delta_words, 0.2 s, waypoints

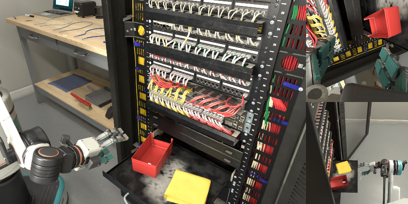R -133 542 638, 55 38 75, -54 84 -3, 89. Camera 810, 0 51 86, 100 0 0

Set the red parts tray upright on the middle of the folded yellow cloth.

R right 18 down 14 away 13 tipnear 10 ccw 7 tipright 7 close 4
